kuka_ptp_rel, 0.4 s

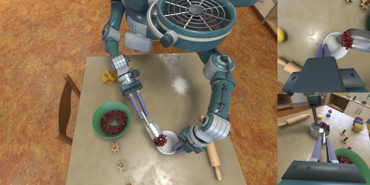R joints 61 -20 -59 58 -128 40 -19, 403 285 693, 32 85 -41, 95 -28 15, 15. L joints 91 64 -87 47 99 -81 -17, 411 462 638, 26 -13 -96, 0 -99 13, 4. Torso joints 223. Camera 580 422 1249, -37 -34 -86, -67 74 0

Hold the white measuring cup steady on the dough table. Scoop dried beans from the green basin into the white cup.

R: PTP_REL {A1 8.42, A2 -0.26, A3 -9.87, A4 1.58, A5 -5.02, A6 1.16, A7 3.95}
R: GRIP(0.0)
L: PTP_REL {A1 0.04, A2 -0.05, A3 0.01, A4 -0.17, A5 -0.02, A6 -0.06, A7 -0.12}
L: GRIP(0.0)
